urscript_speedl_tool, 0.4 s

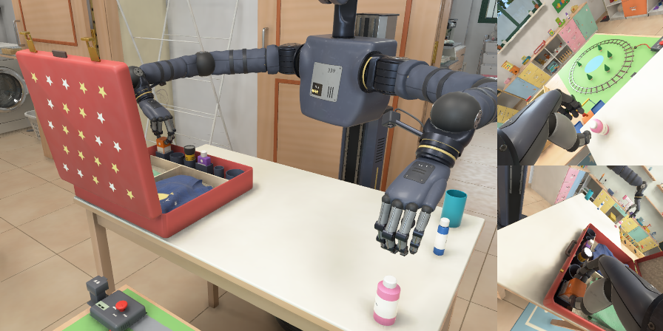R -284 436 1281, 0 100 0, 79 0 -61, 30, tips 16 23 125, 24 68 126, 6 68 125, -10 42 57, -22 42 52. L 245 371 577, 0 100 0, 75 0 66, 35, tips 15 -22 124, 21 -72 125, 4 -72 125, -13 -72 121, -28 -74 109. Base. Camera 533, 0 38 92, 100 0 0

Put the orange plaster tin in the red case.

speedl(in_tool([-0.001, 0.001, 0.025, 0.00, 0.00, 0.00]), a=5) # right
rq_move(214) # right
set_thumb([0.000, 0.000, 0.000]) # right
set_index([0.000, 0.000, 0.000]) # right
set_middle([0.000, 0.000, 0.000]) # right
set_ring([0.000, 0.000, 0.000]) # right
set_little([0.000, 0.000, 0.000]) # right
speedl(in_tool([0.000, 0.000, 0.000, 0.00, 0.00, 0.00]), a=5) # left
rq_move(162) # left
set_thumb([0.000, 0.000, 0.000]) # left
set_index([0.000, 0.000, 0.000]) # left
set_middle([0.000, 0.000, 0.000]) # left
set_ring([0.000, 0.000, 0.000]) # left
set_little([0.000, 0.000, 0.000]) # left
set_base([0.000, 0.000, 0.000])
